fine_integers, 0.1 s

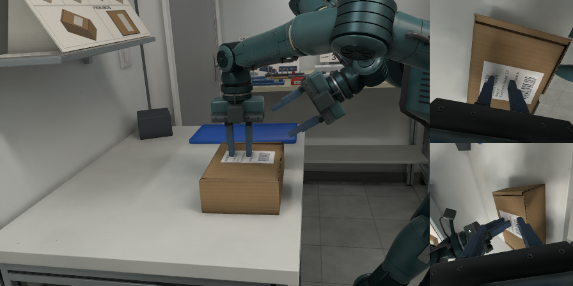R 418 -10 142, 85 -15 -51, -50 9 -86, 60. L 525 21 86, 0 0 -100, -98 19 -1, 28. Base. Camera 547 878 387, 4 -95 -31, -100 -1 -8
41775,-992,14248,-14701,17495,-9926,5970,52460,2061,8572,-20011,24207,-94,2764,0,0,0

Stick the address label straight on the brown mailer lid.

42044,-4437,14522,-14947,17740,-9711,5970,52464,2053,7979,-20013,24275,7,2795,6,0,-1
